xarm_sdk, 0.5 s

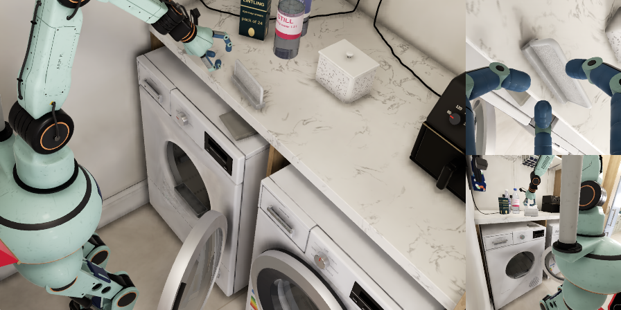R 543 24 1080, 65 -10 -75, 23 -92 33, 36, tips 0 -22 132, 29 16 146, -20 11 133. Camera -324 -1102 2201, 43 52 -74, 80 -60 4
arm.set_servo_cartesian([542.5, 24.3, 1079.7, 156.6, -35.0, 28.3])
arm.set_gripper_position(214)
arm.move_thumb(0.0, -22.0, 132.4)
arm.move_index(28.9, 16.4, 146.1)
arm.move_middle(-19.6, 10.9, 132.5)

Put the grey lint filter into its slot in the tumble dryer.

arm.set_servo_cartesian([555.8, -19.9, 1077.0, 156.7, -34.9, 29.2])
arm.move_thumb(0.0, -21.7, 133.0)
arm.move_index(29.3, 16.5, 146.4)
arm.move_middle(-19.4, 11.0, 132.2)
